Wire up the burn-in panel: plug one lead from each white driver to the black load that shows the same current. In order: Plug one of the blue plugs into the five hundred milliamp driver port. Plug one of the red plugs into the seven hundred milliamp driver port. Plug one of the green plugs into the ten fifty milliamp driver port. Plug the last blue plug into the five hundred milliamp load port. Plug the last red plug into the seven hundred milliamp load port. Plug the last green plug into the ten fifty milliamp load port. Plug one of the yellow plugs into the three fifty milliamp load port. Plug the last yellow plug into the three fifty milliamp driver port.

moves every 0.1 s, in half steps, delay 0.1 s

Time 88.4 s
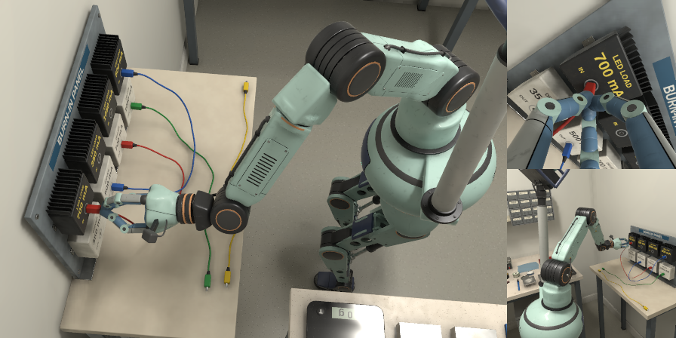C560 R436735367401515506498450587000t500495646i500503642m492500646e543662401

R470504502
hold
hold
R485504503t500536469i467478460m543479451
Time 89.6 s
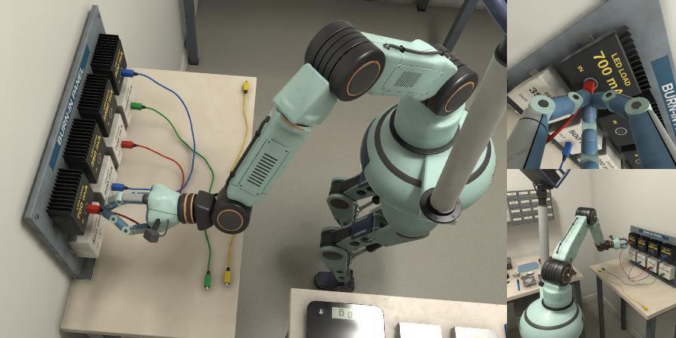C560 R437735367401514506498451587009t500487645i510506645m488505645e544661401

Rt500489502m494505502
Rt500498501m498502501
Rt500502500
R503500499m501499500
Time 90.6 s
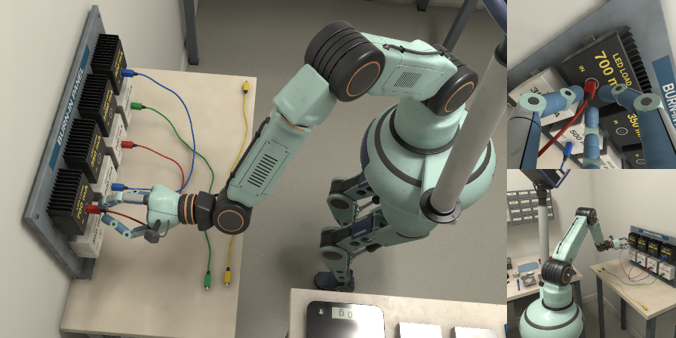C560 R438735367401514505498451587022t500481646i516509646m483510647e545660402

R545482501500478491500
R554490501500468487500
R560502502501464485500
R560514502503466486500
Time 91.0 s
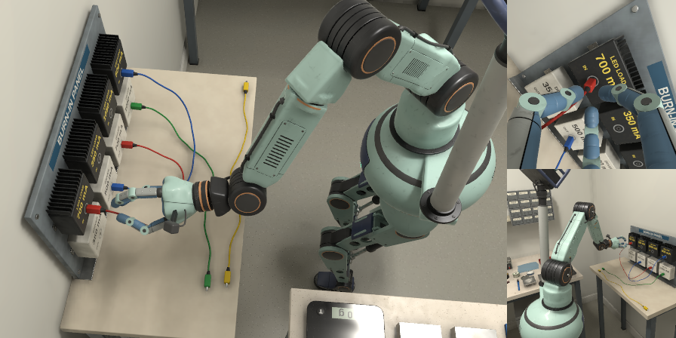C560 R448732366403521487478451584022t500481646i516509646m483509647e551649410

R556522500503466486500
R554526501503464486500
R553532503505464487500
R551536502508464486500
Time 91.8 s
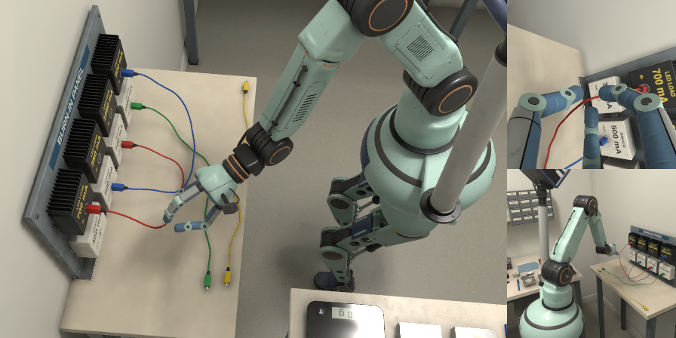C560 R471746365428541444431454555022t500481646i516509646m484509647e552644422

R536548501508464489500
R536548501510464490500
R534548500512464490500
R532550499514462491500
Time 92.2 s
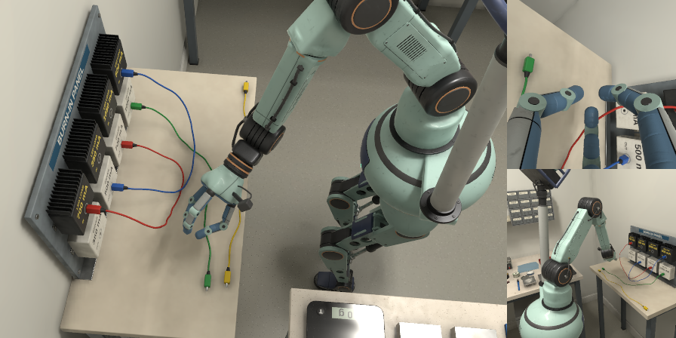C560 R480757365449551431415457531022t500481646i516509646m484509647e547648425

R527550496513464493500
R524554493513464493500
R519556490513466493500
R512552490512470495500
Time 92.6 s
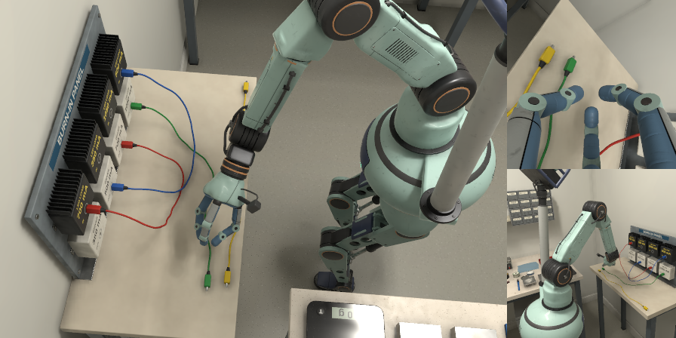C560 R486769364471560426408460503022t500481646i516509646m484509647e541654425

R506542492508478498500
R502530492503488499500
R500516496
hold
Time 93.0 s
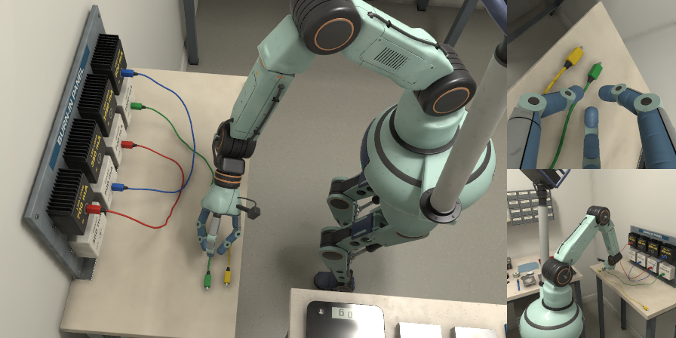C560 R488777362482564425408462489022t500481646i516509646m484509647e537659424

hold
hold
R497506485501502498500
R492512468
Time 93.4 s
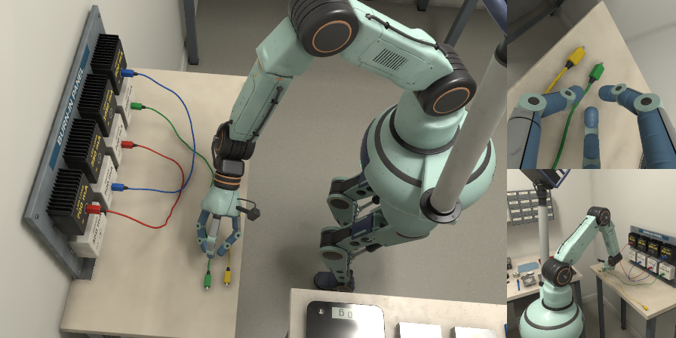C560 R488778362482564425408462489022t500481646i516509646m484509647e536660424

R491518461502502501500
R493520467
R497518480
R498516492t500505500i496498500m504498500
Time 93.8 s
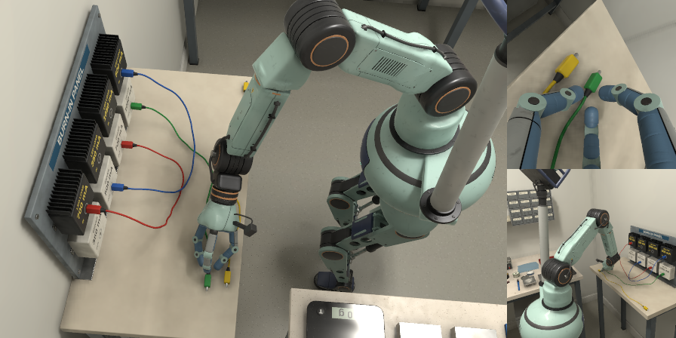C560 R486782354481565426408462490022t500481646i516509646m484509647e535663419

R499512497
R498506499t500505500i496498500m504497500
R500506500t500504500i496498500m505497500
R500506500t500504500i496498500m505497500
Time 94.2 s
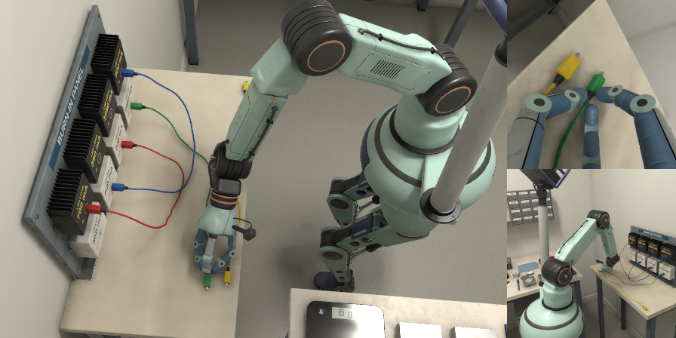C560 R486784354481565426408462490011t500487646i512507646m488507647e534666418

R500508500t500504501i496498500m504497500
Rt500503501i496498500m505497500
R500506500t500503501i496498500m505497500
Rt500505500i500500499m505496499
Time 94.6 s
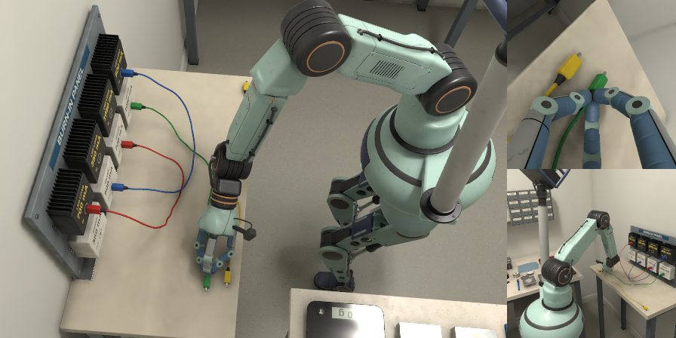C560 R486784354481564426408462490004t500492647i510506647m492506648e533666418

Rt500505500i500500499m502498499
Rt500502499i497498499m504496498
Rt500504497i492495497m508493495
R500498500500502500500t500506496i489493495m512491493
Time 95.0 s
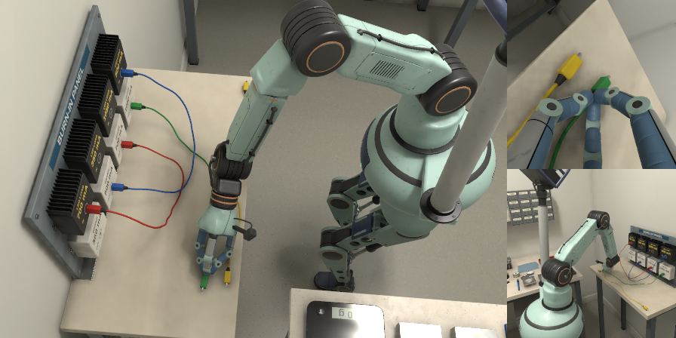C560 R486784354481564426408462490001t500493647i508505647m492506648e533666418

R502480501500506500500t500508495i489494494m513491492
R501452503500512500500t500510495i490494494m514491492
R502420510497522501500i489494493m515490490
R504402518497532501500t500511494i489493493m516489490
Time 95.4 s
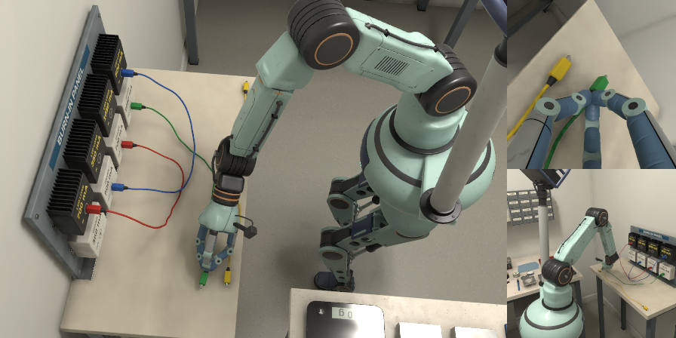C560 R486774355474564427408462500000t500493647i505503646m492506648e539658419

R503396524496536503500t500512493i488493492m517489489
R502400526496534503500t500513493i487492491m518488488
R501400528496536503500t500514492i486492490m519488487
R502402530496536503500i485491489m520487486
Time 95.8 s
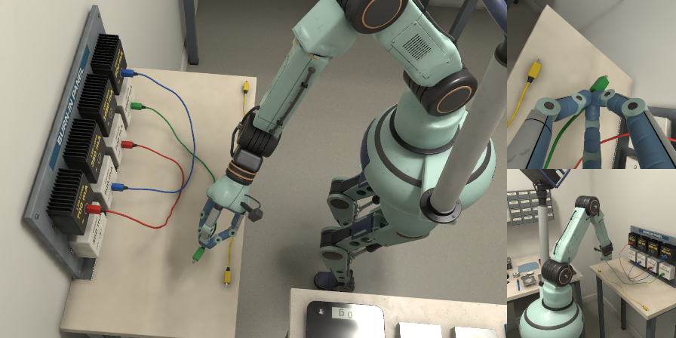C560 R485752361454561436412460525000t500493647i505503646m493506648e557640424

R497404539498536504500t500515491i484491489m521486485
R492410550499534502500t500516490i484490488m522486484
R485424562496534503500t500517490i483490487m523485483
R476442575498536504500t500518489i483489487m524485482
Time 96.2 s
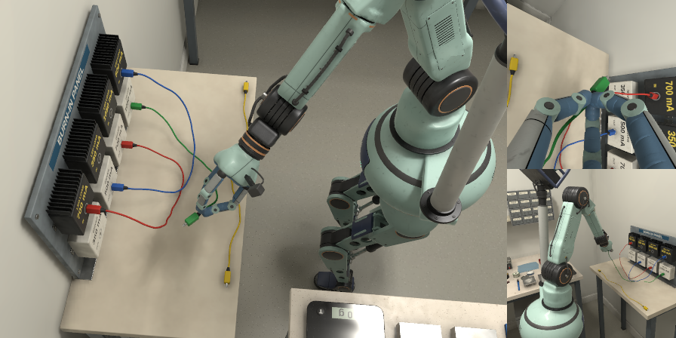C560 R483732372438559448422460548000t500493647i503503645m493506648e574630431

R468462585498536504500i483489486m525484481
R464482589498536504500t500519488i482488485m525484480
R458494591500536504500t500520487i481488484m526483479
R457500595500536504500t500521487i480487484m527483478
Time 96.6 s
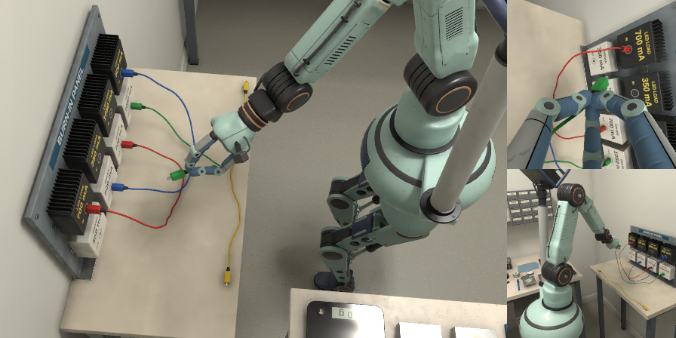C560 R475727392424556466439459568000t500493647i503503644m493506648e578628435

R455506594500536504500t500521486i479487483m528482477
R451510592500536504500t500522486i479486482m529482476
R445516586500536504500t500523485i478486481m530481475
R439522581502538505500i477486480m531481474
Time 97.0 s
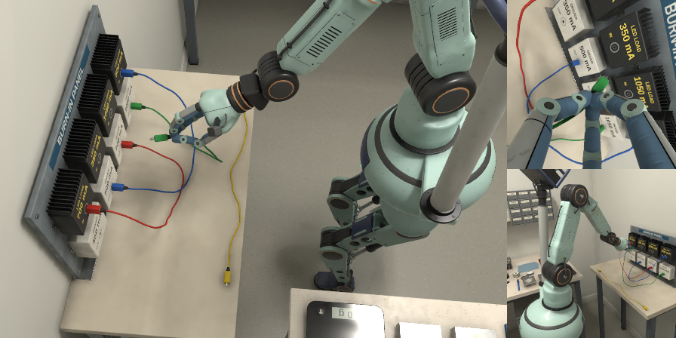C560 R464728412417554487460458582000t500493647i503503644m493506648e573630436

R432528568502536505500t500524484i476485479m531480473
R434528551502530505500t500525483i476485478m532480472
R447522531t500526482i475484477m533479470
R464514513502506501500i474484476m534479469
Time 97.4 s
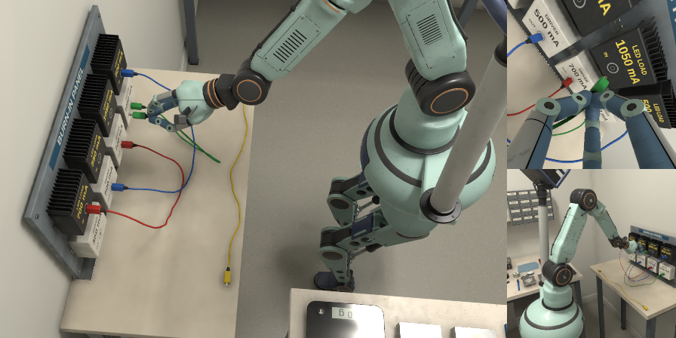C560 R451734424415552504479457588000t500493647i502503644m493506648e561636435

R482506504t500527481i474483475m534479468
Rt500524484i477485479m531480473
Rt500520487i481488484m527483478
hold
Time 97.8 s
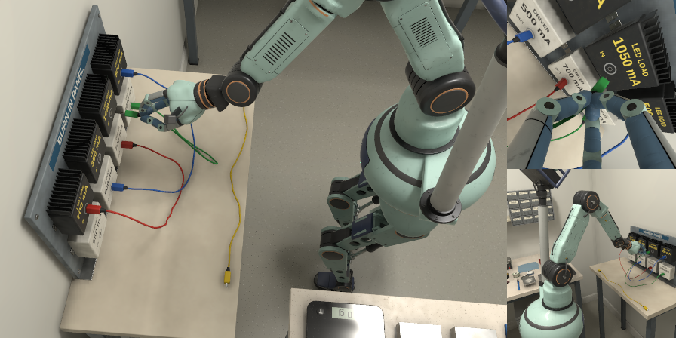C560 R449735425415552506480457588000t500493647i502503644m493506648e560637434

hold
hold
hold
R487498502498494495500
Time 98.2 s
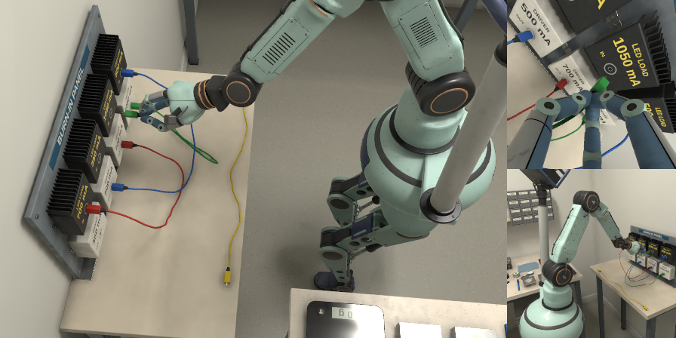C560 R449735425415552506480456588000t500493647i502503644m493506648e559637434

R477498506497488489500
R478500507
R485502503
R488500501
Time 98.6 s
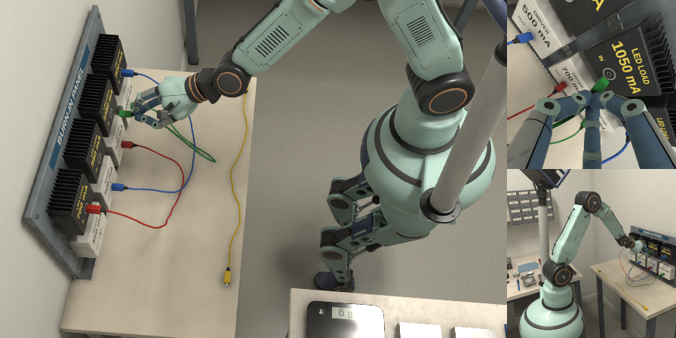C560 R445735425417556500473459587000t500493647i502503644m493506648e558638436

R489500499
R490498502
R490500502
R490500502
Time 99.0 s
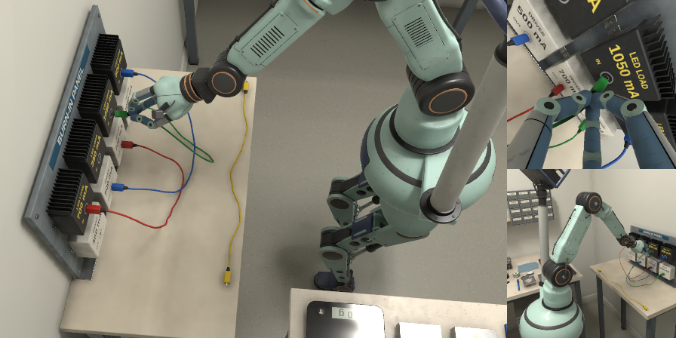C560 R443735426417556500473459587000t500493647i502503644m493506648e557639436

R489500499t500522486i479486482m529482476
Rt500526482i475484477m533479470
R491500500t500530478i471482471m537477464
Rt500533474i468480465m540476457
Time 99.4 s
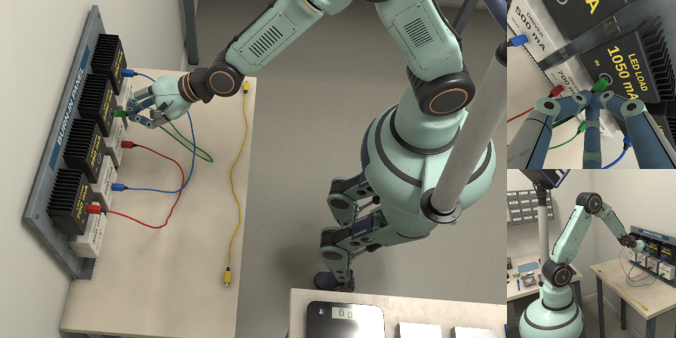C560 R442734425417556500473459587000t500493647i502503644m493505648e556639436

Rt500535471i465479459m542474451
R495502502501500503500t500538466i463477453m544473444
R493502501502502513500
R491504500501502523500
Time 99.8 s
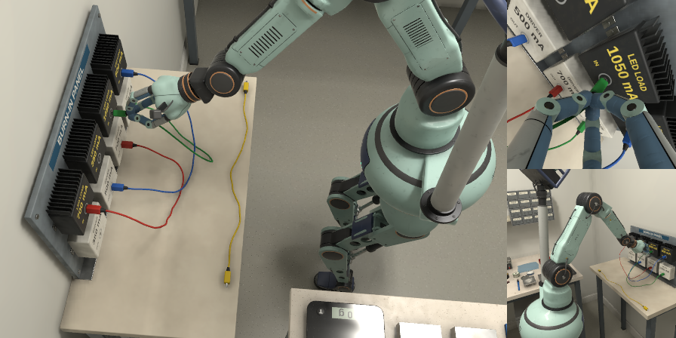C560 R442734426415553501475457587000t500494646i502503644m494505647e556640436

R491504500500502530500
R488504501501504532500t500537467
R488504501501504532500i463478454m543475445
R487504500501504532500
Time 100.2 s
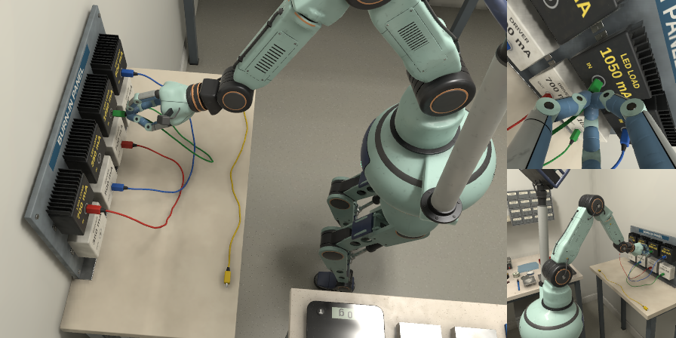C560 R441735426407536503485453587000t500494646i503502643m494503647e552642435

R487504500501504532500m543476446
R484506501502502530500
R478504499500502521500
R472502501
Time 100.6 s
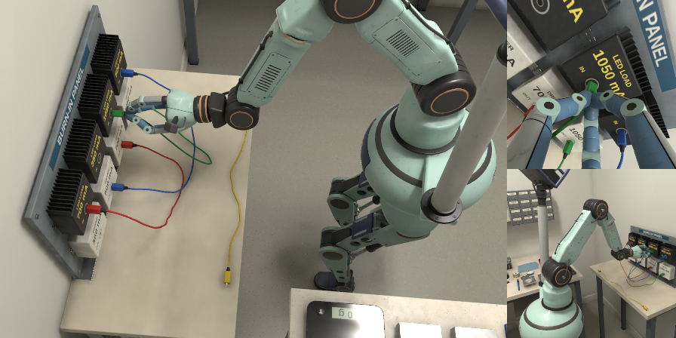C560 R441735425401515505497451587000t500494646i502502643m494503647e544650432

R471498503
R470498502
R469498499
Ri463478455m543476447
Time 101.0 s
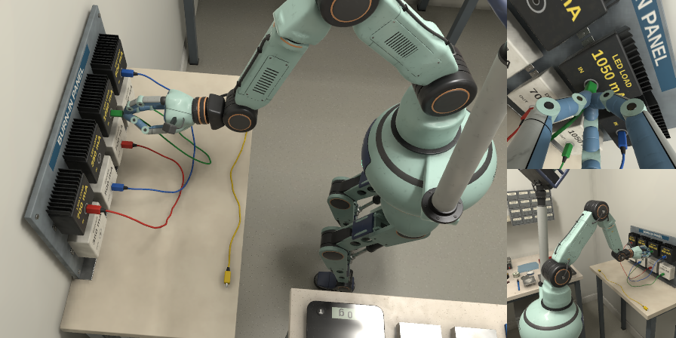C560 R440735426401515506498451587000t500494646i502502643m494502646e543650432

hold
hold
R484498501t500534473i466480463m540478456
R496498498t500529478i471483471m536480465
R499498497t500524484i476486480m531483474
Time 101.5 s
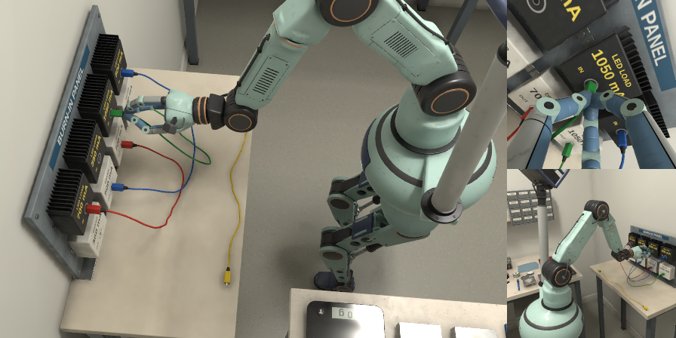C560 R440735426401514506498451587000t500494646i502502643m494502646e544650432

R498498499t500521486i479488483m527485478
Rt500514491i487492490m520490485
Rt500500497i501500499m504499495
Rt500489500i512507503m492506500
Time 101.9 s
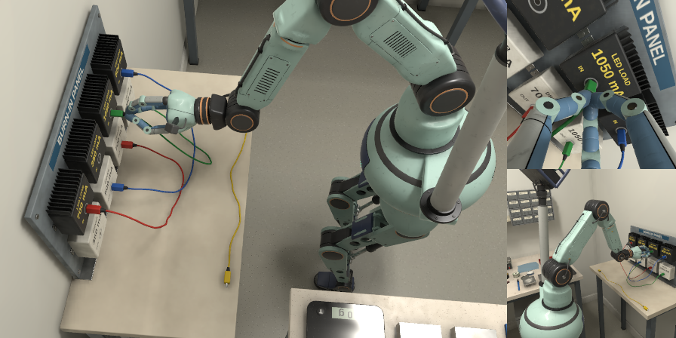C560 R441735426401514506498451587000t500492646i503502644m493502647e544650432

Rt500488500i513507503m490508500
R496500498t500488501m490508500
Rt500494501m494505501
Rt500499500m498501500
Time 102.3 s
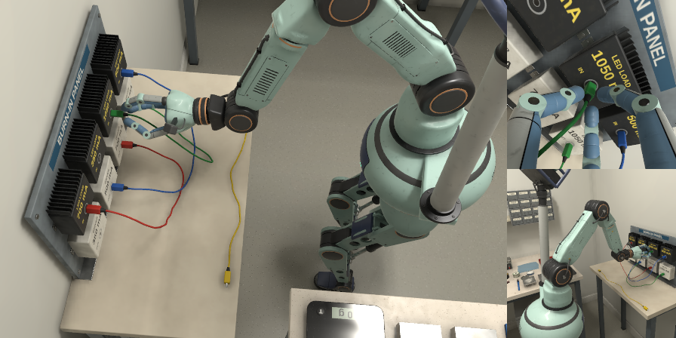C560 R440735425401514506498451587021t500480646i515509646m484509646e544650432

Rt500501500
R502500501m501499500
R504500500t500501500
hold
hold
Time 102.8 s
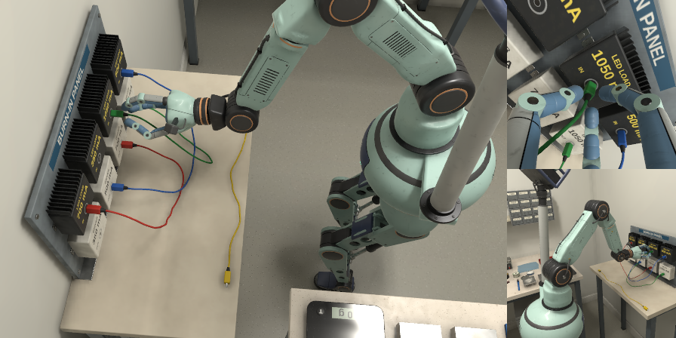C560 R441735425401514506498451587022t500481646i516509647m483510646e544650432

hold
R518486500501504498500
R538472502500510496500
R562460510498520492500
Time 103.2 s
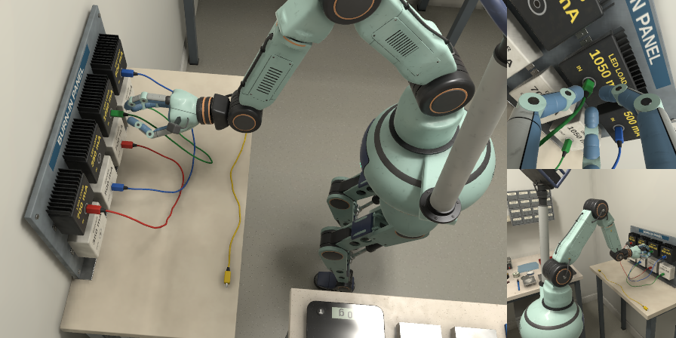C560 R445732426402515509501451587022t500481646i516509647m483510646e548646432

R579458522498530487500
R588462535499534486500
R589472545497536485500
R586482550494536486500
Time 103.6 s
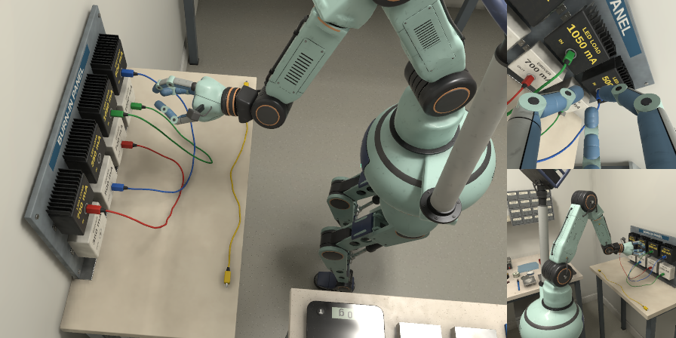C560 R464724434408525531516452586022t500481646i516509647m483510646e564635431

R583488553493536487500
R584492558493538487500
R583496562494538486500
R580504563493536487500
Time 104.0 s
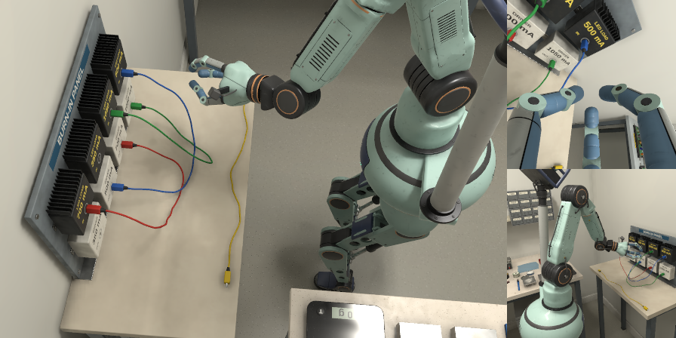C560 R480723445420534550532454583022t500481646i516509647m483510646e574630433

R578514562490536488500
R570532560490538488500
R561552555490538488500
R544572546490538490500
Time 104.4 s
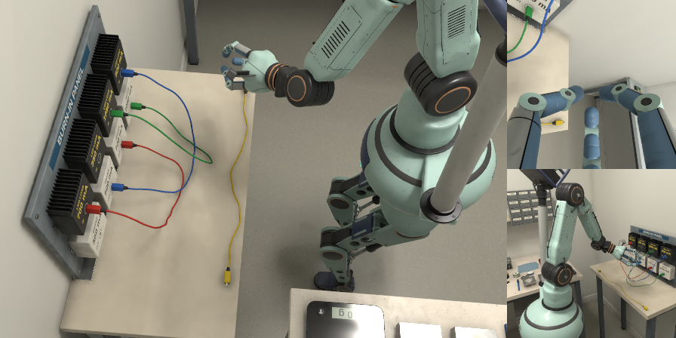C560 R498729460441545567551456574022t500481646i516509647m483510646e579628435

R532588537489538492500
R519596528489536492500
R511598522486536492500
R508600520486536492500
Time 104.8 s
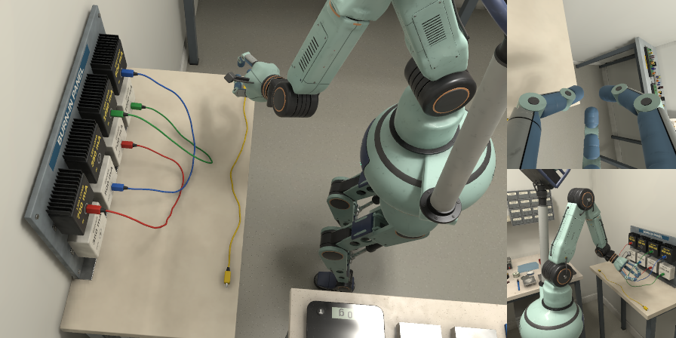C560 R503747466461554575565458564022t500481646i516509647m483510646e566634433

R507602522485534494500
R504598522487532495500
R502586522488530496500
R501566516492520498500
